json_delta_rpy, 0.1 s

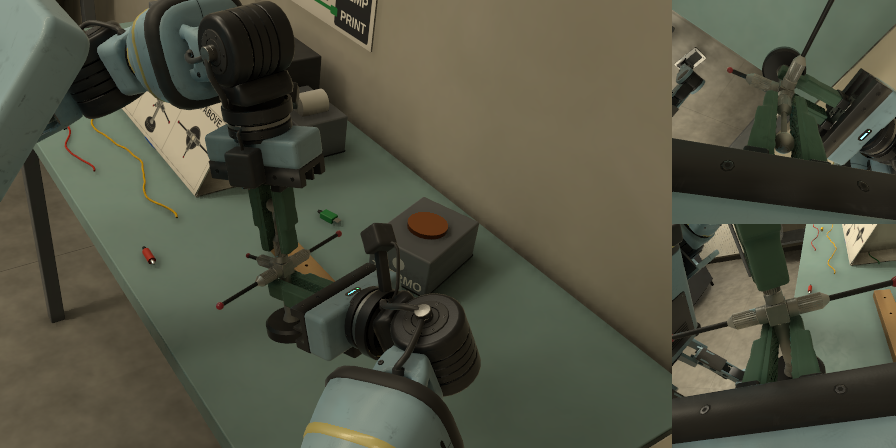R 533 -43 229, -41 87 -28, 90 43 1, 12. L 526 -30 282, 12 -23 -97, 64 -72 25, 13. Base. Camera 326 -667 779, 31 75 -58, 94 -33 8

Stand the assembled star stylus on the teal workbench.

{"right": {"grip": 0.00}, "left": {"position": {"x": -0.5, "y": -0.3, "z": 0.1}, "rotation": {"roll": 1.9, "pitch": -2.8, "yaw": -12.5}, "grip": 0.08}}
